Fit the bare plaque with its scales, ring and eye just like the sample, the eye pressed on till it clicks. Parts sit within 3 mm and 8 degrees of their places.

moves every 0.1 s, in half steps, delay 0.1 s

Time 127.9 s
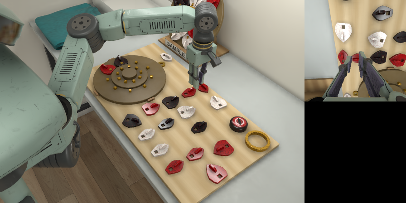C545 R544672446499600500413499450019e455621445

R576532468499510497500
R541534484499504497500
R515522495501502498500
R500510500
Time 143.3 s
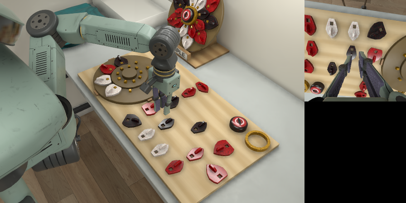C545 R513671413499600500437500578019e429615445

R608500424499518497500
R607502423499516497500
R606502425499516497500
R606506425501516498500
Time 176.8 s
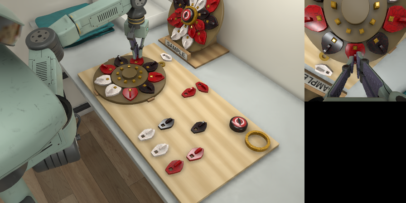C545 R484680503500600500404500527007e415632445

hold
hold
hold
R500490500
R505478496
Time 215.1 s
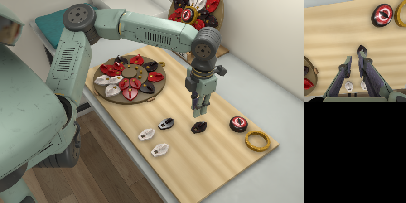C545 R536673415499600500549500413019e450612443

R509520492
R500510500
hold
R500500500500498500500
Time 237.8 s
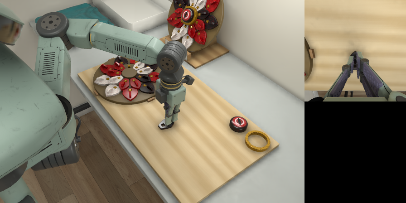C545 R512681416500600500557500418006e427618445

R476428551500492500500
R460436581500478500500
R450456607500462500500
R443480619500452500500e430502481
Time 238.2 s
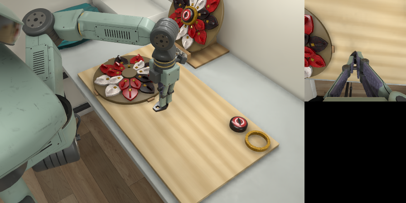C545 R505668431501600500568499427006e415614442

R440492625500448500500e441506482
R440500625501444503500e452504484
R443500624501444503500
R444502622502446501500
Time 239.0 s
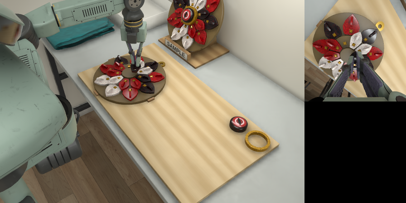C545 R480668482500600499600500496006e402616437

R464532579503476499500
R482532543502490501500
R495522518
R501510503502500501500
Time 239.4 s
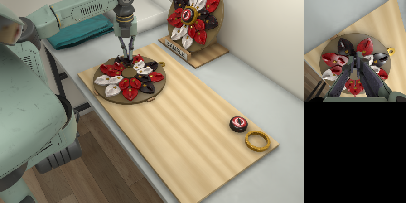C545 R475673493500600499600500507006e403619439

hold
hold
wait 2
R501508498
R501518498
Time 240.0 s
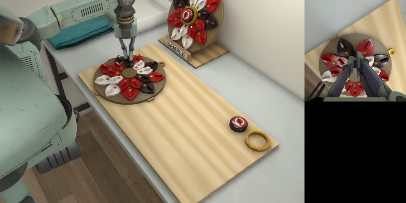C545 R475674493500600500600500507006e403619439

R501522498
R500518500
hold
hold
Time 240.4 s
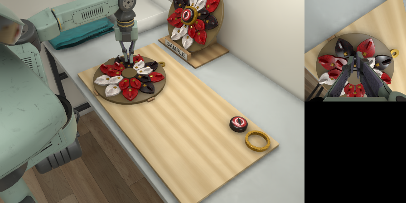C545 R475678493500600500600500507006e402621439

R501500498
hold
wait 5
R501500498500500500509
hold
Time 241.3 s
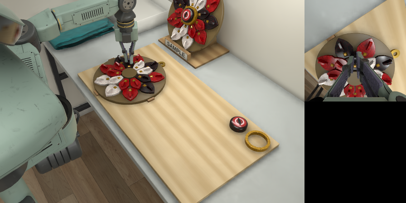C545 R475678493500600500600500507006e402621439

hold
hold
hold
hold
R500490500
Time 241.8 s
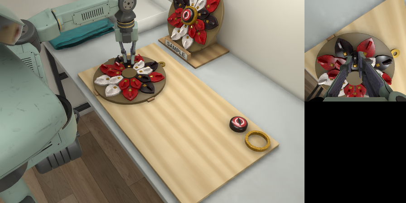C545 R475678492500600500600500507015e402621439

R505478496
R527468474
R556468447500500500540
R583478423500498500540
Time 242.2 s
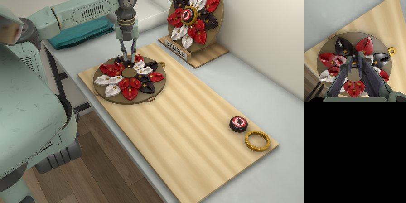C545 R478673489500600500600500507015e404617439

R595490411500498500540e541488512
R600500405500498500540
R599500407500498500540
R597500408498498499540
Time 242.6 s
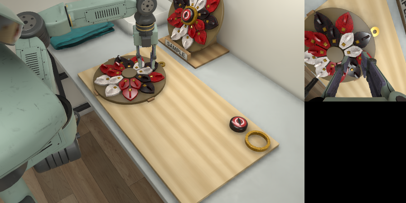C545 R496671473500600500600500508037e411615441

R599500404498498499540
R599500407498498499533
R599500407500498500500
R599500407500498500500
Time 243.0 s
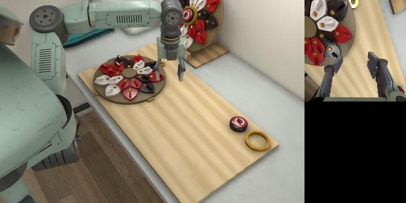C545 R519671452500600500599500510077e432611444

R597500408
R600500405499498497500e601500493
R599500407499496497500
R601500404
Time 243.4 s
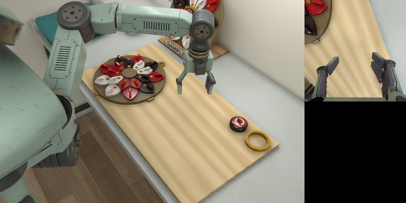C545 R540671433500600500599500512088e453610442

R597498408500498500500
R598498406500498500500
R599500407
R599504407499498497500
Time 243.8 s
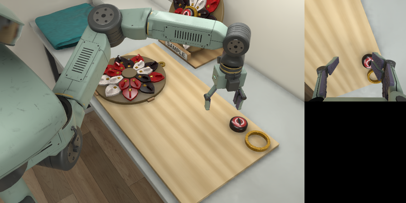C545 R560671414499600500599501514088e476610435

R596510410499498497500
R580526426501498498500
R562540444
R532538472
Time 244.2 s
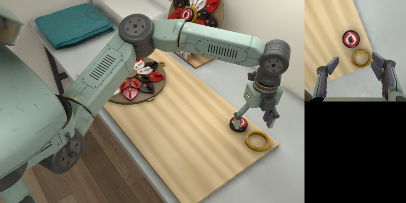C545 R579674397499600500599501515088e494613424

R511526493
hold
R499504502
hold
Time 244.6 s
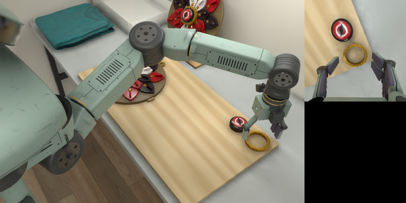C545 R581679395500600500599500515088e496615423

hold
hold
hold
R500514500
R502526501
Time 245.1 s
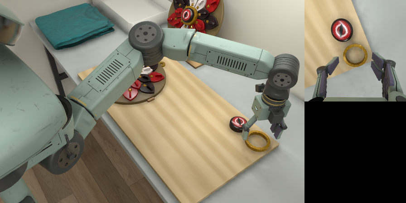C545 R581680395500600500599500515088e496616424

R502530501
R500522500500500500484
R500512500
R499506502
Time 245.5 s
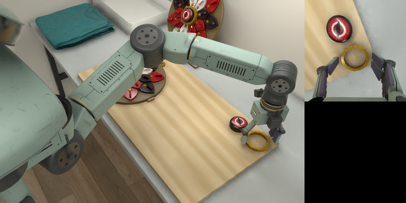C545 R581685395500600500599500515084e496618424

hold
R500502500
hold
R500502500500500500494
hold
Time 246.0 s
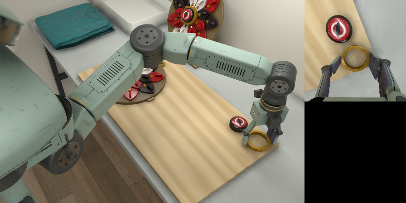C545 R581685395500600500599500515075e496618424

hold
hold
hold
R500490500
R496476502
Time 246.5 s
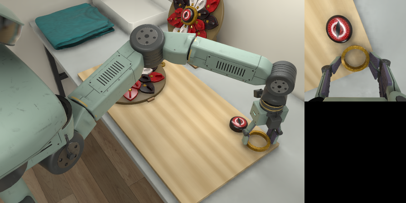C545 R581684395500600500599500515075e496618424

R478446518
R454428536
R425434558500498500500e420468546
R404460574e401496563
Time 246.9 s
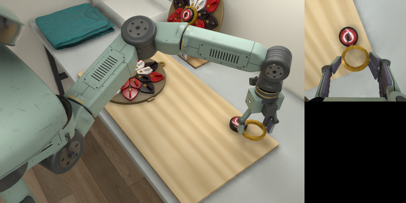C545 R573672401501600501599499515075e486611429

R391482585499496502500e389514568
R390494587e387514557
R390500587499496502500
R388502586
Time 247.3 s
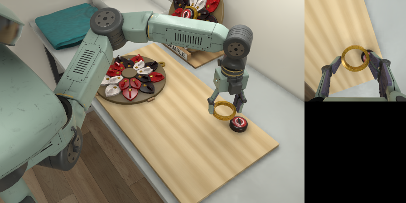C545 R550670419501600500598499517075e462613441

R387502588499496502500
R387502588
R388500586499496502500
R388500586e383514502
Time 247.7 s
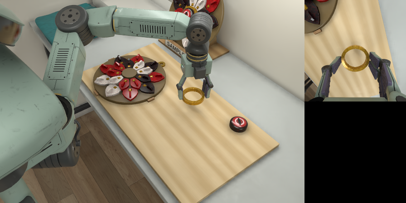C545 R527670436501600500598499520075e436613444

R391500585501498503500
R390502587501496503500
R387502588
R391500585500496500500e408504475
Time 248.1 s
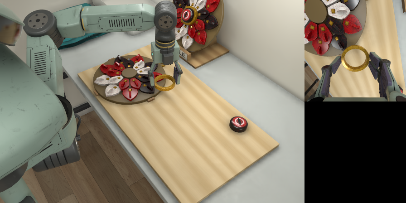C545 R503670454501600500598500522075e414616442

R392500583e417500471
R392502583
R408512572501498503500
R429522556
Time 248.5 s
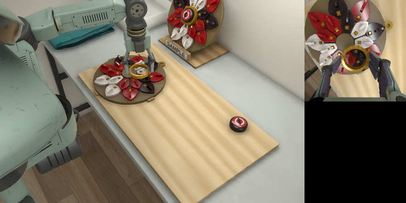C545 R482671470501600500597499524075e398618436

R458526533
R483520513
R499510502
hold
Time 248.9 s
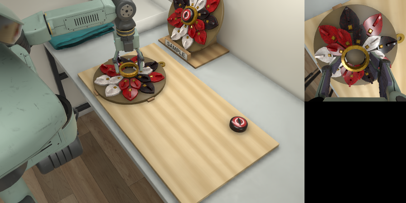C545 R476675474500600500597500524075e395620435

hold
R500500500
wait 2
R500506500
R501512498
R501514498
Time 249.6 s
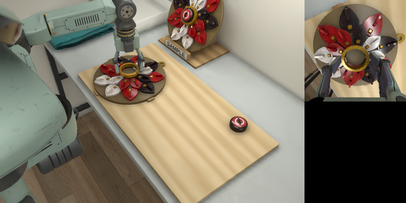C545 R476676474500600500597500524075e395621435

R500510500
R500506500
hold
hold
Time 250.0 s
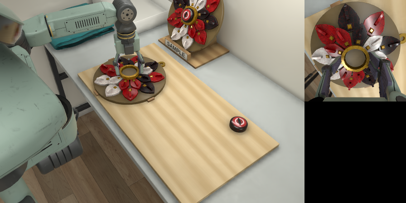C545 R476678474500600500597500524075e395621435

hold
R500500500500498500510
R500500500500498500507
hold
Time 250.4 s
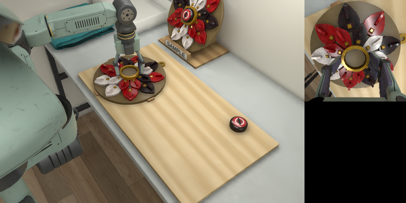C545 R476678474500600500597500525082e395621435

hold
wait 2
R500490500
R505478496
R531468478
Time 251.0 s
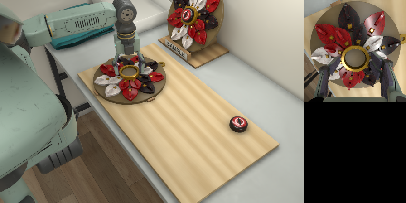C545 R476676474500600500597500525082e395620435

R561466459500500500489
R588478440
R603492430500498500500
R607500426
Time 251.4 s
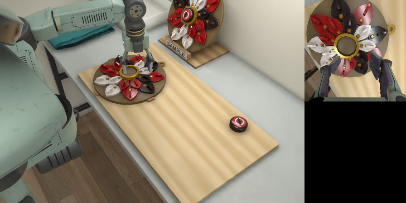C545 R490671465499600500597500525072e406615439

R607500426498496499500e583494524
R607500426
R609500427
R609500427501498498500
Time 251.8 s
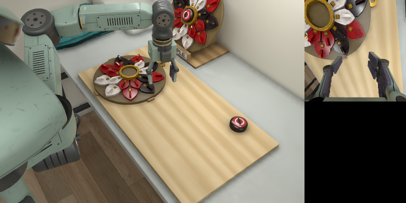C545 R512671450499600500596501527071e426613444

R608500424501496498500
R608500424
R607500426500498500500
R608498428499496497500
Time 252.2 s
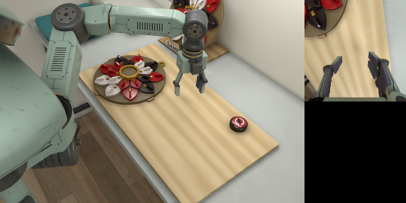C545 R535671435499600500596501529071e449611443

R606500427499496497500e610506478
R607500426e612508470
R606506427501498498500e611512463
R587520441
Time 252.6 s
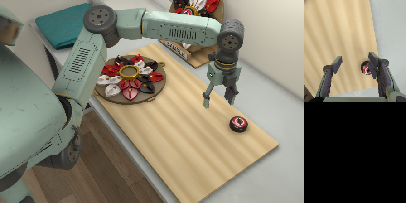C545 R558671420499600500595501531071e472612437

R565534454
R536534477
R514522492
R502510501
